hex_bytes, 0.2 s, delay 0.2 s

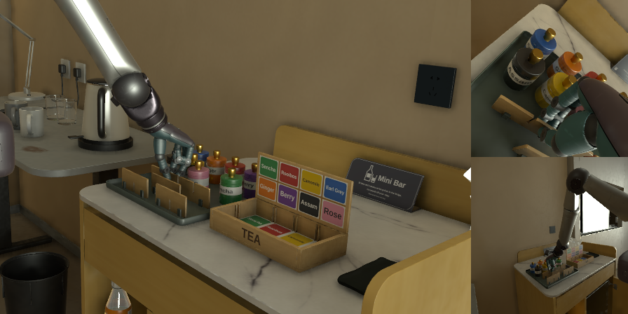R -127 374 1230, 1 100 0, 75 0 66, 0, tips 15 38 124, 24 51 126, 5 52 124, -10 40 61, -21 39 55. Base. Camera 417, 1 25 97, 100 -5 0

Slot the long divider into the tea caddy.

803802764800800800FEE800800800800800800800800800800800800800800800800800800
